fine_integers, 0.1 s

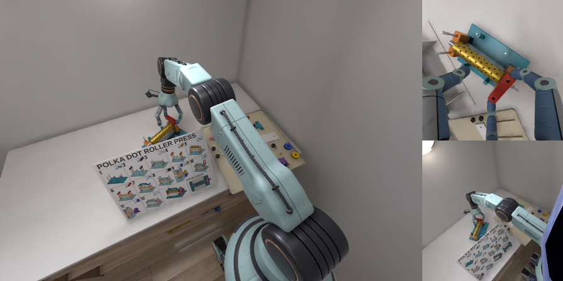R 640 127 129, -15 27 -95, 47 -83 -31, 80, tips 0 -53 146, 38 23 147, -42 21 147. Base. Head -26 54. Camera 37 178 732, 52 -25 -81, -44 -90 0
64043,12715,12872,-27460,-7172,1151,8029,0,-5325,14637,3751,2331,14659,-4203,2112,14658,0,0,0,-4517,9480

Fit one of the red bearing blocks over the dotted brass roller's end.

64145,12672,10981,-27465,-7172,1128,6521,0,-5385,14634,2963,2158,14557,-3478,1979,14614,-9,0,2,-4518,9477
